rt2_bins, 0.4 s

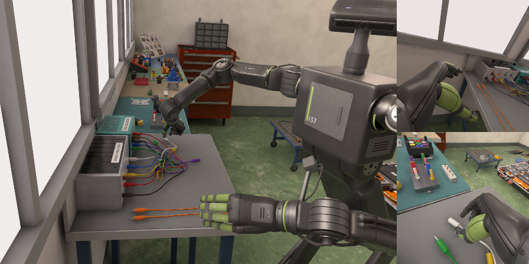R 373 -630 39, 19 -41 -89, -90 -43 0, 13, tips 15 27 124, 16 66 125, 6 43 75, -10 40 66, -21 40 59. L 526 161 191, -2 -85 -53, -96 17 -23, 96, tips 15 12 123, 21 -106 124, 4 -106 125, -13 -107 122, -28 -104 102. Base. Camera 872 685 602, -42 -83 -36, -90 42 6

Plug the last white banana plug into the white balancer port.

0 130 122 123 134 132 90 220 128 128 128 128 128 128 128 128 128 128 128 128 128 128 128 128 128 128 128 128 128 0 128 128 128 128 128 128 128 128 128 128 128 128 128 128 128 128 128 128
